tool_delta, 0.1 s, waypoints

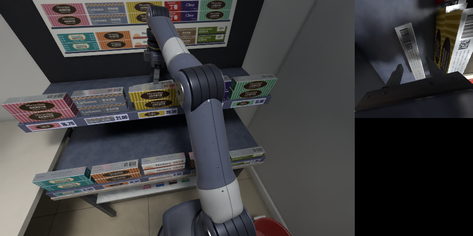R -103 335 578, -17 98 -5, 30 0 -95, 61. Base. Head -10 46. Camera 694, 0 72 70, 100 0 0

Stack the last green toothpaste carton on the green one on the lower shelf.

R501504521 B500500500 E502500
